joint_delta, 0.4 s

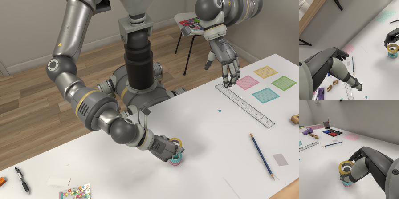R joints 59 42 -57 71 104 -45 -7, 652 -156 102, -23 60 -77, 93 36 -1, 28, tips 13 9 105, 12 62 105, 5 37 55, -8 35 50, -18 34 45. L joints 82 27 -67 111 40 -98 69, 597 26 283, 0 0 -100, -100 0 0, 81, tips 13 10 103, 18 -89 104, 3 -90 105, -11 -90 102, -24 -88 86. Torso joints 232. Camera 968 -379 711, -64 29 -71, 46 88 -6

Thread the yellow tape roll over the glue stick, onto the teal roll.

R495483504473504500478485t500506500i501495500m500500500r500500500l500500500
